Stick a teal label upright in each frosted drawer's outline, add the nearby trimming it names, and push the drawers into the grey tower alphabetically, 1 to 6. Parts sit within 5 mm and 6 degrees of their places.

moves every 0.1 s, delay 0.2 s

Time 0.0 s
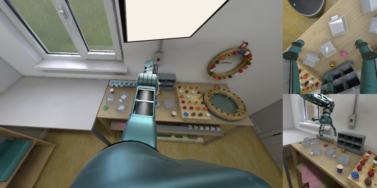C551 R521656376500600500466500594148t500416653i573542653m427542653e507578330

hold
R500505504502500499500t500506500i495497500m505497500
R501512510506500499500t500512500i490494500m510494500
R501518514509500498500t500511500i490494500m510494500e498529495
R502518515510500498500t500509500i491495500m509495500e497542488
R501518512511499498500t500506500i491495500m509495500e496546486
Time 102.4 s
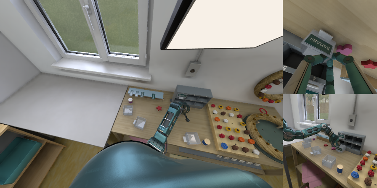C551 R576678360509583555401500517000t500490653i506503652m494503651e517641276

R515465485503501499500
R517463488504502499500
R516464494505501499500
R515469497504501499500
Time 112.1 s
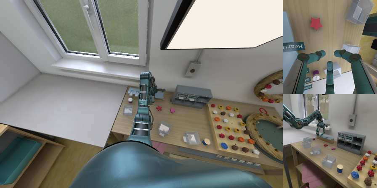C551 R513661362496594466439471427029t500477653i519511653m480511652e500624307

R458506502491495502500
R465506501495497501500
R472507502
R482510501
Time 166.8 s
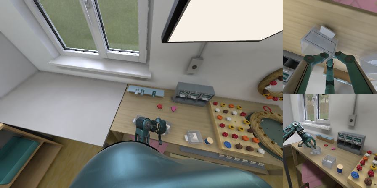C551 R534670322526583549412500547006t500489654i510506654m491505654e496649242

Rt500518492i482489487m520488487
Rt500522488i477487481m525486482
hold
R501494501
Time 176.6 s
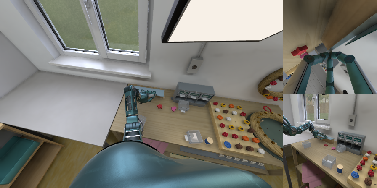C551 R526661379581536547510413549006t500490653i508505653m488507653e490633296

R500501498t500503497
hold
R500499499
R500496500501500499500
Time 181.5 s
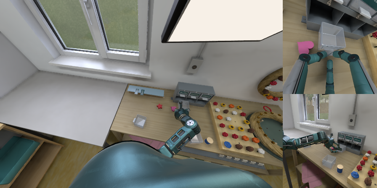C551 R582673348541568560584497446020t500482652i516509653m484509652e521643265

R502500504500498500500
R502501502500496500500
R503501502500493500500
R503501503499492501500i502501501
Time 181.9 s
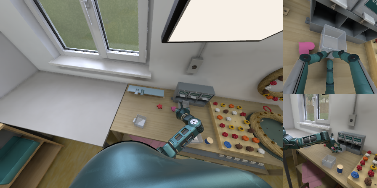C551 R583673349538568563587497451019t500481653i515508652m484509652e524642266

R502501503499492501500
Ri504502502
Rt500501499i505503502
Ri506503503
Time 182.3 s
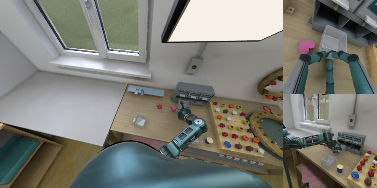C551 R584673350531569566592497460018t500481653i513507651m484509652e528640268

Ri507504503
R500500501
Ri508505504
hold
Ri509505504
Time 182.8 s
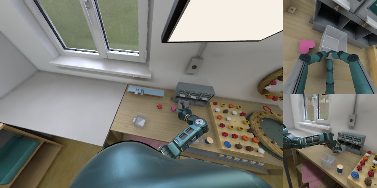C551 R584673350530569566592497461018t500481652i513508651m484509652e528640268

Rt500499500i511506504m498501500
R500500503501500501500t500492500i517510504m493504500
R500500505501500503500t500489499i520512503m492505500
R500500504501500504500t500489499i522513503
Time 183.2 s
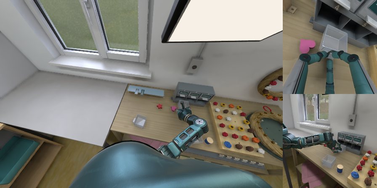C551 R584674349530569566592497461018t500481652i514508651m484509652e528640268

R500500504501499505500t500492500i524514505
R499500503501499505500i525515506
R500500504501499504500t500494501i522512507
R502499505501500502500t500502500i506504504m503498499
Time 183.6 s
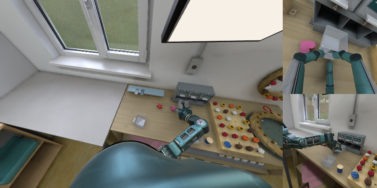C551 R583674350525570567592504461035t500470652i517510648m477514652e530639268

Ri502501503
Rt500504499i502501502
R501500505t500502500
hold
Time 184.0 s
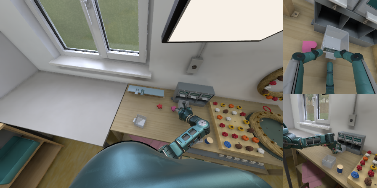C551 R583674350523570568592507461032t500470652i516509649m479512652e531639268

R499500504500499501500m499500500
Ri508505504m497501501
R499500503500500502500t500499501i510506504m496502501
Rm496502501
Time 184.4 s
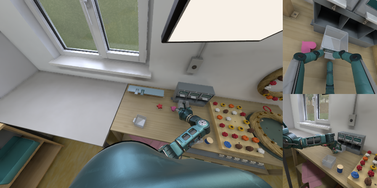C551 R583674350522570568592508462030t500472652i515509649m479512652e531638269

R499500503i512507504
Ri513508505
R500499504i514508505
Ri515509505
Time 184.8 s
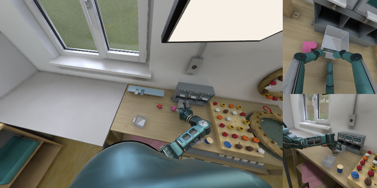C551 R583674349521570568592510461036t500471653i518510649m475514652e531639268

Ri517510505
R499499501i518510506
R497499497i519511506
R496498493500500498500i518511505
R497498491499500495500i516509503
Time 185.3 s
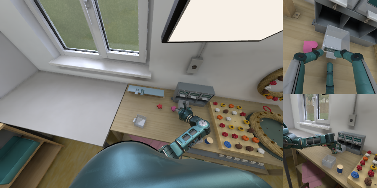C551 R582674348521570568592510461039t500471653i522513652m475514653e530639267

R497495487498500493500
R497493483498500493500i504503500
R498494487i492495498
R499498494500500498500i488493498
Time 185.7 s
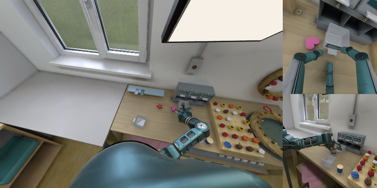C551 R581673344525570567592503461051t500471653i538522655m475514653e526641264

Ri489493498
hold
R500499501t500502500m501499500
R498494500500498499500i497498499
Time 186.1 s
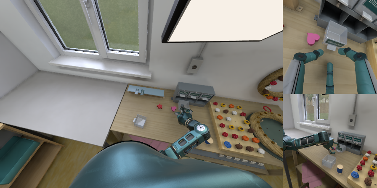C551 R580671341528569567592499461044t500471653i528516653m475514653e524643262

R495489499499496496500
R494489501497492489500
R493493505495487481500
R494496507494481475500
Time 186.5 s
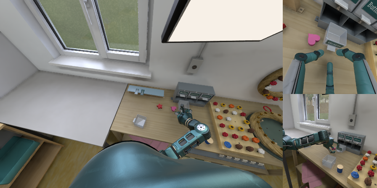C551 R579668341529568567594495465039t500473653i525514652m476514652e524643263

R494497507492477471500
R495497506491474470500
R495497506490472471500
R496498506489471473500
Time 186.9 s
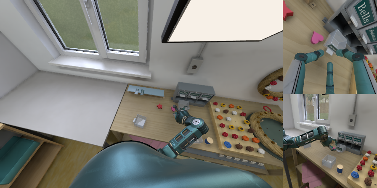C551 R577666343534563570590457495039t500473653i524514652m476514652e522643265

R496498507489470474500
R497498507489469475500
R497499507489469475500
R497499508488469477500
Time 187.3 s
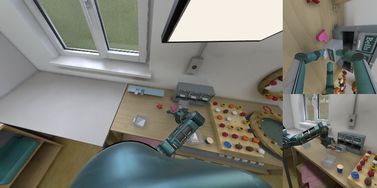C551 R575665346527561574559428538039t500473653i524514652m476514652e523641270

R496499508486469478500
R496499508484469479500
R496499508483470480500
R496499508481471482500
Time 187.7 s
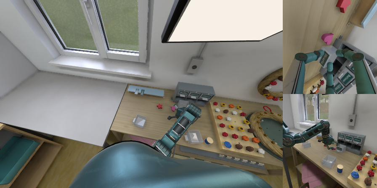C551 R573665349516566573515425564039t500473653i524514652m476514652e524639275

R495498507480472484500
R494497507478473486500
R494498507476475488500
R494498508477477490500
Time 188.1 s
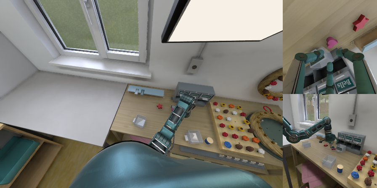C551 R571665352506583555460451578039t500473653i524514652m476514652e525633286

R494498508478479491500
R495499507480482492500
R495499507482485494500
R495500508485488496500
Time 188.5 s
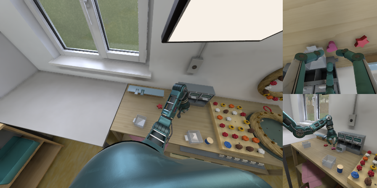C551 R569665354506596526430485570039t500473653i524514652m476514652e523627297

R495501509487490496500
R496506509491493498500
R497509507
R499508503
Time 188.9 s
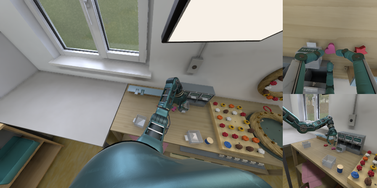C551 R567665357509599506419504558039t500473653i524514652m476514652e521620305

R500503501500500500500
hold
hold
R500508500
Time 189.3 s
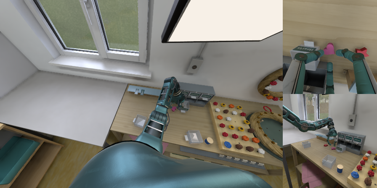C551 R566668359509600504418505557039t500473653i524514652m476514652e521620306

R501516499
R501519499
R501518500501500499500
R501515500
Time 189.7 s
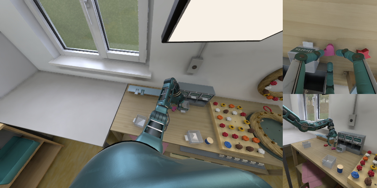C551 R566671359509600504418505557039t500473653i524514652m476514652e521620305

R501511500
hold
hold
R500500500
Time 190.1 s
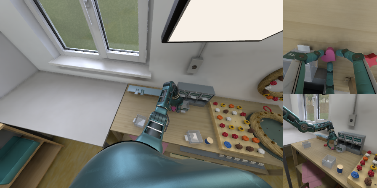C551 R567678358510599505418505557039t500473653i524514652m476514652e521621305

hold
Rt500504500i498499500m502499500
Rt500506500i493496500m507496500
Rt500506500i491495500m504497500
Rt500506500i496498500m505497500
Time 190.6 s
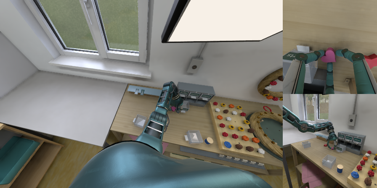C551 R567678359510599505418505557036t500474653i523513652m477513652e521621305

Rt500504498i498499498m504498498
Rt500507497i493496496m510494496
Rt500511494i487493493m515492492
Ri487492494
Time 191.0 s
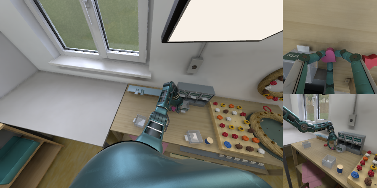C551 R567678359510599505418505557029t500478653i520512652m480512653e521621305

Rt500511495m514492493
hold
hold
R499490500
R499480499500498500500
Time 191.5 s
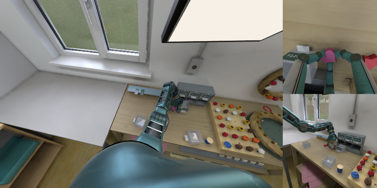C551 R567678359510599505418505557027t500479652i519511652m480511652e521621305

R502471497502491498500
R506467493505483496500
R512468490508474494500
R518472489509467493500
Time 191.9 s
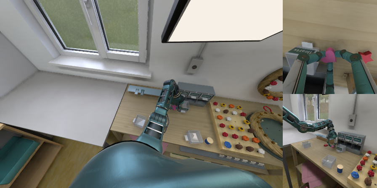C551 R567668358511599508413506549027t500479652i519511652m480511652e520625300

R524477488510464492500
R527481488510464492500
R529489489510467492500
R528498494509472493500
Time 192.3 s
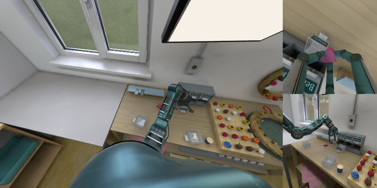C551 R576657354512595527401511505027t500479652i519511652m480511652e522635286

R521506508506482496500
R513512521503491498500
R507514524
R504515519
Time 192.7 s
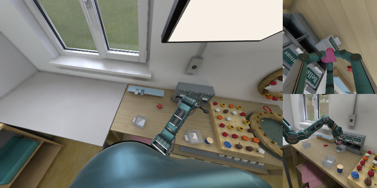C551 R586657355508591541406520473027t500479652i519511652m480511652e526635282

R502512512500500500500
R501508507
hold
hold
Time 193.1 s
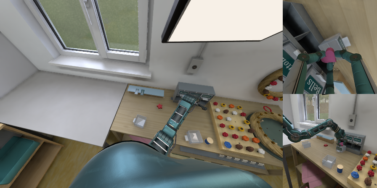C551 R588662362507591541407521471027t500479652i519511652m480511652e527633284

hold
Rt500505498i494497497m507496497
Rt500499500i499500500m501500500
Ri501500500m499500500
R500501500t500499500i501501500m499501500
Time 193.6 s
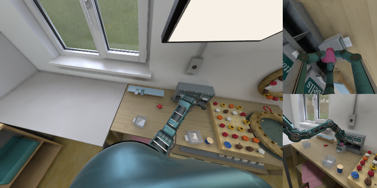C551 R588663362507591541407521471029t500478652i520511652m480512652e527634284

Rt500498500i502501500m498501500
Rt500497500i502501500m498501500
Ri502501500m498501500
Rt500498500
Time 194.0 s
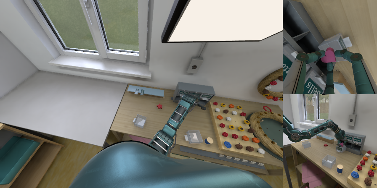C551 R588663362507591541407521471034t500475653i521512652m478513653e527634284

Ri501501500
Rt500499500
hold
hold
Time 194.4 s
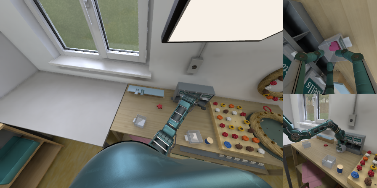C551 R588663362507591541407521471037t500473653i523513652m476514653e527634284

R498493495501501500500t500505500i496498500m505497500
R495486490502503502500
R490484490504510505500t500505500m505497500
R486486493507517508500t500504500i496498500m504498500
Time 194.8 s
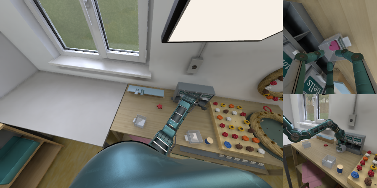C551 R587661360507590542406520473031t500477653i521512652m479512653e527634283

R483495496509520510500t500503499i496498499m504497498
R483504498509520510500t500502500i499499500m502499500
R486509498507517508500t500502499i498499499m503498498
R490511498506514507500t500506498i493496497m507496497
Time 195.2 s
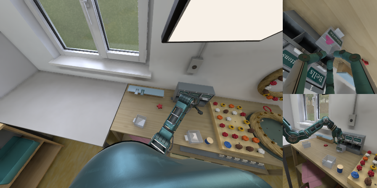C551 R581657358508586550401511498023t500480652i517510652m483510652e524636282

R492512499504510505500t500500501i500500501m499500500
R494511499502506503500t500498501
R497507499501503502500i503502502
R499503500m498501501
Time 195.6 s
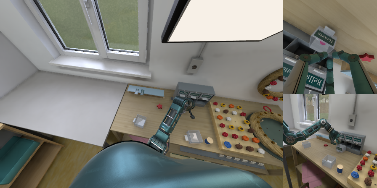C551 R577662358510583555402501518019t500482652i515509652m485508651e519639279

hold
hold
R500507504500499499500
R500515507
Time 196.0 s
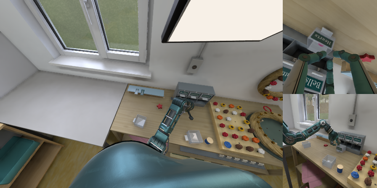C551 R577663358510583555402500519022t500480653i517510652m483510652e519639278

R501517507
R501514505
hold
R500502500
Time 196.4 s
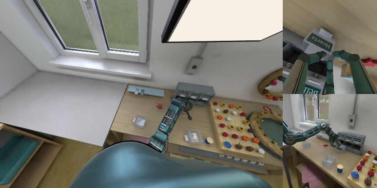C551 R577670360510583555402500518022t500480653i517510652m483510652e518639279

R500500500
hold
Rt500503500i498499500m502499500
Rt500505500i496497500m504498500
Rt500505500
Rt500505500i495497500m504498500
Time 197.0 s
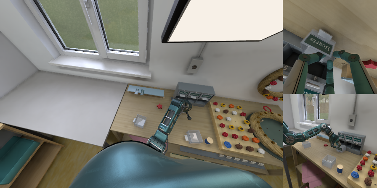C551 R577670361510583555402501518022t500481653i516509652m484509652e518639279

Rt500505500i495497500m504498500
Rt500505500i495497500m504498500
Rt500505500i495497500m504498500
Rt500500499i495497499m504497500
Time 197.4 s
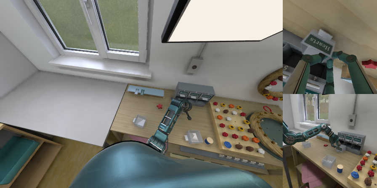C551 R577670361510583555402501518009t500488653i511506653m489507652e518639279

Rt500502499m501499500
Rt500511494i487493492m511494493
Rt500520489i479488484m520489485
Rt500525485i472484476m527485478
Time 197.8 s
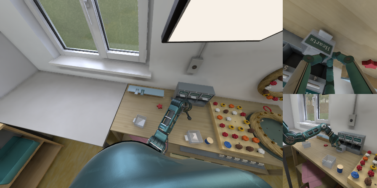C551 R577670361510583555402500518003t500489653i508504653m492505652e518639279

R500499499m525486480
R498494495t500524485i474485478m523487481
R496489491
R490485491502500500500m523487482
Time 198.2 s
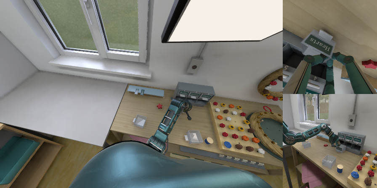C551 R577669360510583555402500518000t500490652i506503651m494503650e518640278

R484484492505501499500
R482485496506501499500
R484488499505501499500
R488492504
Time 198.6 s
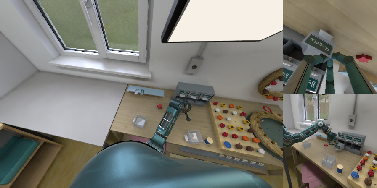C551 R571663357512579560402500519000t500490652i506503651m494503650e514642274

R493496506
hold
hold
hold
